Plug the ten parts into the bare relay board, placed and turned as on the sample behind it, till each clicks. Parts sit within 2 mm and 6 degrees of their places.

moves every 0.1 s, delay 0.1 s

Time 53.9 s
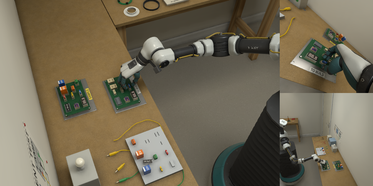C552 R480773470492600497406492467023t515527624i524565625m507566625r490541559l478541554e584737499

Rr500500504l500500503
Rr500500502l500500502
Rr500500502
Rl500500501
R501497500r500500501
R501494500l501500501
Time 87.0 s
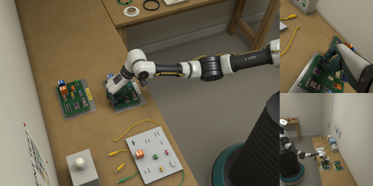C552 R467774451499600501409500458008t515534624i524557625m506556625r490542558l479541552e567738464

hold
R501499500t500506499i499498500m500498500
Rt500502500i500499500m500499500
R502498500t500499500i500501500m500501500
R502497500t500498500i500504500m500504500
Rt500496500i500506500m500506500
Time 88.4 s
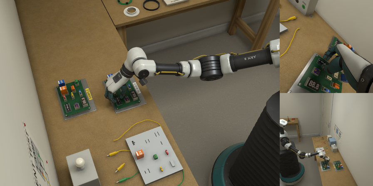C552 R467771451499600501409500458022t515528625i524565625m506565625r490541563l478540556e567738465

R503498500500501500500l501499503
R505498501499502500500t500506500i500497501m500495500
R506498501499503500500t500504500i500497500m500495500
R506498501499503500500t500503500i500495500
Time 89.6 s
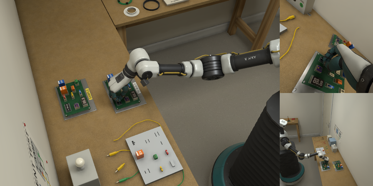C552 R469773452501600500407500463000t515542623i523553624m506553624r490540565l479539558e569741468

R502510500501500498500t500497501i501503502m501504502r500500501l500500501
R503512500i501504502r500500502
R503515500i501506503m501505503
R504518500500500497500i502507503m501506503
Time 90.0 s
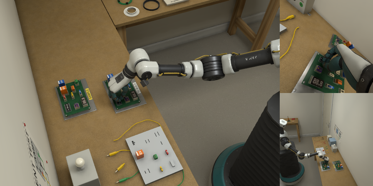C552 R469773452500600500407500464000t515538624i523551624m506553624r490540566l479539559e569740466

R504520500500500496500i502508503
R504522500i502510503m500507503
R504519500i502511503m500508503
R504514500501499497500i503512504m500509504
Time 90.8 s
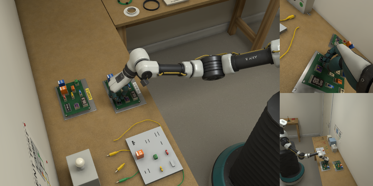C552 R470773452501600500407501464002t515538624i523554625m506556625r490540566l479539559e569740467

R501498498i503512503
Ri501507502
Ri499495499m500504501
R502499499i498490497m500503501
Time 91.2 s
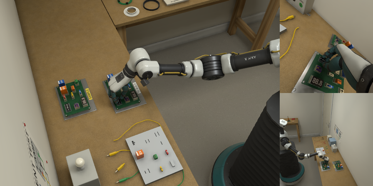C552 R469773452500600500407500464010t515538624i526566629m507559627r490540566l479539559e570741468

R502498500t500495500i498497497m500508500
R502492500t500494500m500508500
R502484498500500501500m500507500
R507475491500500508500m500499499
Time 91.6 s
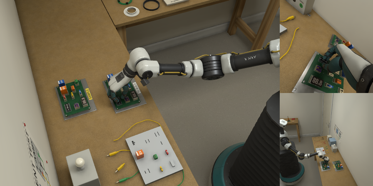C552 R469771452500600500407500464016t515533624i524561625m507566627r490540566l479539559e569741468

R514472482499500514500m500496499
R522475469498500518500m500495499
R526481458498499518500
R529489452497499518500
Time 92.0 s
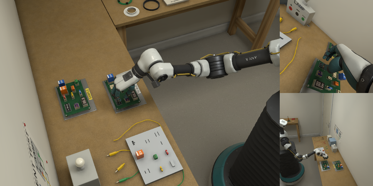C552 R474761443480598499409481464016t515532624i524562625m507563626r490540566l479539559e576747474

R529494450495499517500
R529497452494499516500
R529499452493499516500
R528500453492499515500
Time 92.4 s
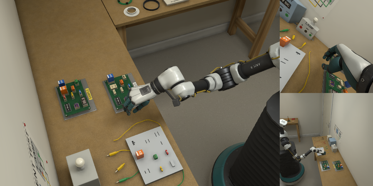C552 R485759423458590492417458465015t515532624i524562625m507562625r490540566l479539559e588760469

R528500452492498512500
R526499452495498502500
R525498451498498491500
R523497451500498485500
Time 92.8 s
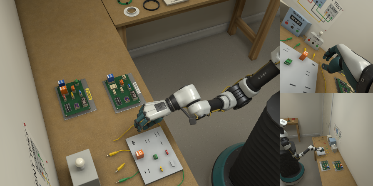C552 R495759403449585484422447468015t515532624i524562625m507562625r490540566l479539559e601771452

R524499451502498484500
R524501451503499484500
R524502452504499485500
R522505457505499486500
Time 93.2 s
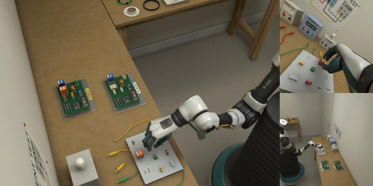C552 R505760383469594485413466465015t515532624i524562625m507562625r490540566l479539559e602767426

R518508463506500486500
R511511476507500487500
R505511487507500488500
R502507496505500493500
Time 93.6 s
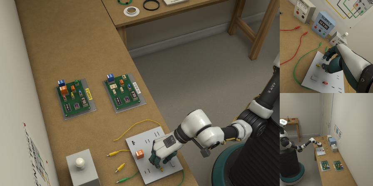C552 R512764370488599494408487462015t515532624i524562625m507562625r490540566l479539559e603760410

hold
hold
R502498500500500500500
hold
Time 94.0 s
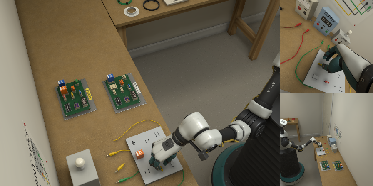C552 R512766370492600497408492462015t515532624i524562625m507562625r490540566l479539559e601758409

R501504500
R501509500
R501514500
R501515500
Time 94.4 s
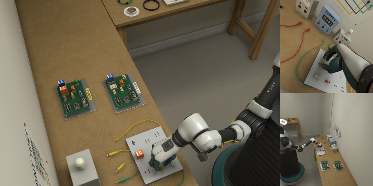C552 R512769370493600497408492462015t515532624i524562625m507562625r490540566l479539559e602759409

R502513500
R502510500
R501507500
R501503500
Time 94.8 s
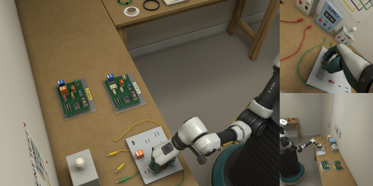C552 R512775370493600497408492462015t515532624i524562625m507562625r490540566l479539559e604761411

R501500500
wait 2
Rt500504500i500495500m500495500
hold
Rt500505500i500495500m500494500
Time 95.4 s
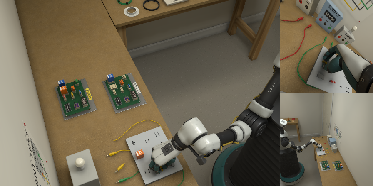C552 R512775370493600497408492462013t515532624i524561626m507561626r490540566l479539559e604761411

Rt500505500i500495500m500494500
Rt500505500i500495500m500494500
Rt500501500m500497500
Rt501507497i499497498m499497497
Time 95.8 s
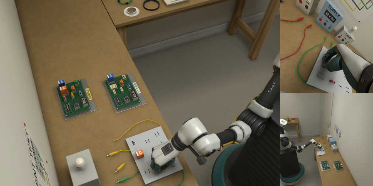C552 R512775370493600497408492462003t515537625i524555626m507554626r490540566l479539559e604761411

R501500500t501514495i498495497m499494496r500500497l500500498
Rt502519493i498493497m499493496l501500497
Rt502517494r500500497
R501498499m499492496r500500497l501501497
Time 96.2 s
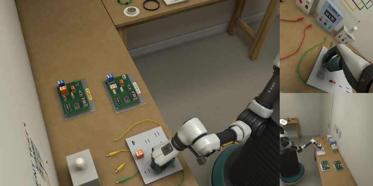C552 R512775370493600497408492462000t515539624i523554625m506553625r490540564l479539557e604761411

R501496499i498492497r500500497
R501490500t501516494r500500497l500500498
R501482500r500501497l500500498
R498475506
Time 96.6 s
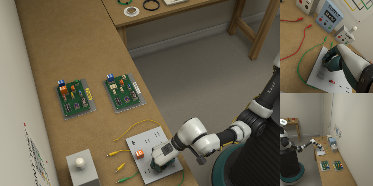C552 R512774370493600497408492462000t515539624i523554625m505553625r490540560l479540554e604761411

R494472518r500501498l500501498
R488474532500501500500
R483482542r500501498
R480488549
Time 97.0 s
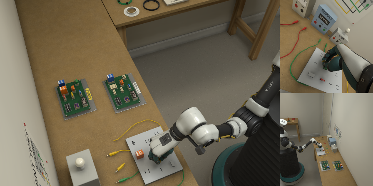C552 R510765377492600497408492462000t515539624i523554625m505553625r490541557l478541552e598759414

R479492551r499501499l500501499
R480495550
R481497550
R480498550
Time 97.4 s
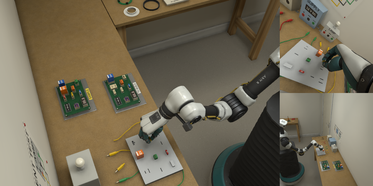C552 R501762397493600497407492463000t515539624i523554625m505553625r490542556l478542551e587760432

R479498551
R479498550
R480498550
R480498550
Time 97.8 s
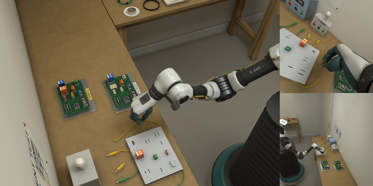C552 R492762418493600497407492463000t515539624i523554625m505553625r490542556l478542551e581757455

R480498550
R480498550
R480499550
R480500550t500516494m500493497r500501500
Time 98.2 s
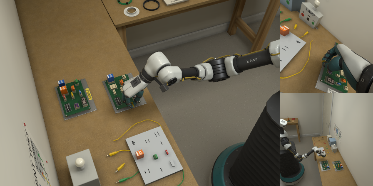C552 R483762439493600497407493463000t515539624i523554625m505553625r490542556l478542551e577749474

R480502550
R481506546
R484510540
R490514528
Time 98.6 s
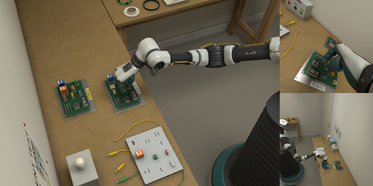C552 R474764460493600497407492463000t514539624i523554625m506553625r490543556l478542551e576740484

R496516513
R500512502
R502506499
hold
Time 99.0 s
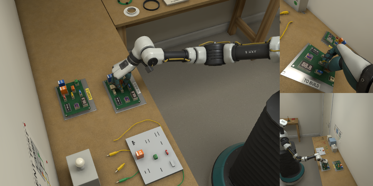C552 R471770467493600497407492463000t514539624i523554625m506553625r490543556l478542551e575739485

R502498500
hold
R501497500501501501500
R501497499501501503500
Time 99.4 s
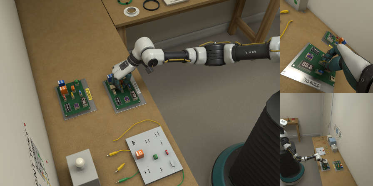C552 R471771467493600497407492463000t514539624i523554625m506553625r490543556l478542551e575739485

hold
R502499499
R502499500
R502501500
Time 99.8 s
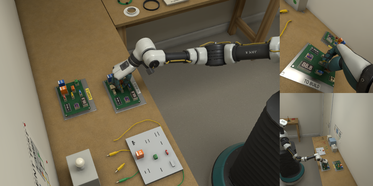C552 R471771467490599498407490464000t514539624i523554625m506553625r490543556l478542551e576740486

hold
R501501500
hold
hold
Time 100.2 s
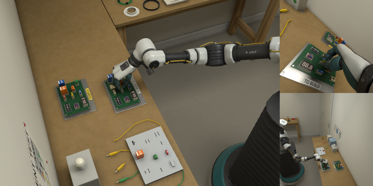C552 R471772467490599498407490464000t514539624i523554625m506553625r490543556l478542551e576740486

hold
R502501499t502518493i499491496m500490495
R502502499501501499500t502519492
R502503499i498491496
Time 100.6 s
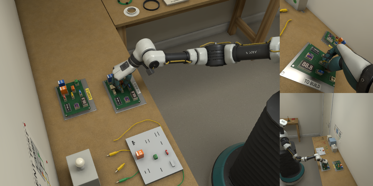C552 R471772467490599498407490464000t514539624i524553625m506553625r490543556l478542551e576740486

R502504499
hold
R502505500
R502506500
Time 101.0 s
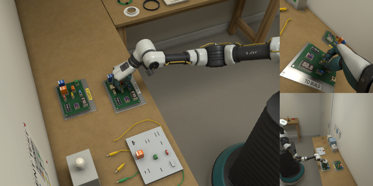C552 R471772467491600499407491464000t514539624i523553625m507553625r490543556l478542551e576741485

R503507499
R503507499
R502508500
hold
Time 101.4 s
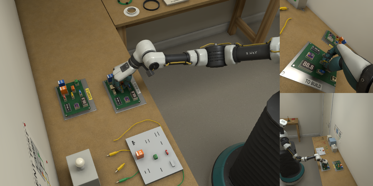C552 R471773467490600499407491464000t514539624i523553625m507553625r490543556l478542551e576741485

R502504499
R502500499
R502497499500500500500
R502496499
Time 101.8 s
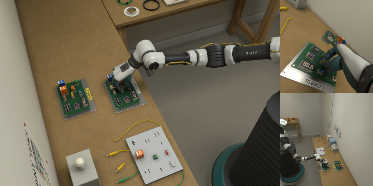C552 R471773467491600499407491465000t514539624i523553625m507553625r490543556l478542551e576741484

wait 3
Rt502514495i499494498m499492496
Rt501505498i500498499m500497498
Rt500499500i500501500m500501500
Rt500497500i500503500m500503500
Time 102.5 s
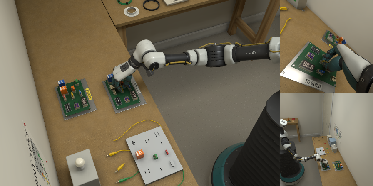C552 R471773467490600499407491465000t514538624i524554625m507554626r490543556l478542551e577741485

Rt500496500i500505500m500505500
Rt500494500i500507500m500508499r500498503l500498504
Rt501496500i500505500m499506500r500497504l500499503
R501499501m499503500r500498506l501498506
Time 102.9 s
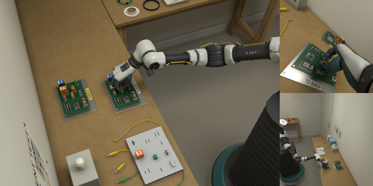C552 R471772467490600499407490464011t514534624i524559625m507559625r490542557l478541552e577741485

Rl501499504
Rl501499504
R502497499r500500502
R502496499r500500502
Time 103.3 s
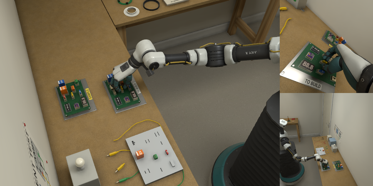C552 R471773467490600499407491464015t515532624i524561625m506562625r490540563l479539558e577741485

R502494500r500500502l500500501
R502486500r500500502
R503478497500500501500
R511472485500500506500
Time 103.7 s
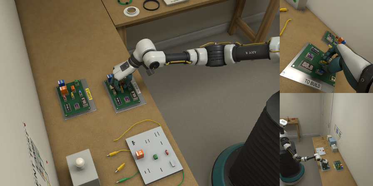C552 R471771467490600499407491464015t515532624i524561625m506562625r490540565l478539559e576740486

R520473471501500512500
R529479459500500514500
R532486453499499514500
R533493449498499514500
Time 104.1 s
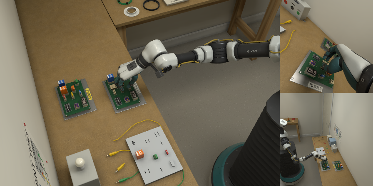C552 R477761457477597500409478465015t515532624i524561625m506562625r490540566l478539559e583742493

R533497449497499514500
R534499449495499514500
R533499450495498512500
R533499450495498507500
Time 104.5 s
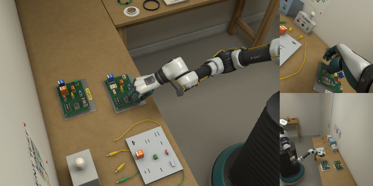C552 R490759436458591495416459465015t515532624i524561625m506562625r490540566l478539559e593756487

R531498451495498501500
R529498450497499493500
R528499450499499487500
R528500449500498485500
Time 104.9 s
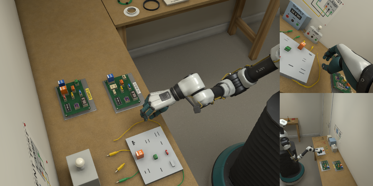C552 R502759415456589489417455466015t515532624i524561625m506562625r490540566l478539559e601770464

R529502450501498484500
R527504453503499485500
R523507460505499486500
R515511473506499486500
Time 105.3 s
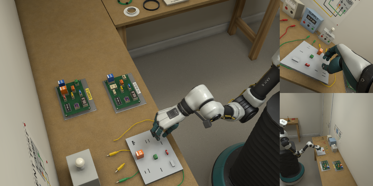C552 R514761395476597490410474464015t515532624i524561625m506562625r490540566l478539559e604770432

R508512485506500487500
R503508495
R501502499501500497500
R501499500
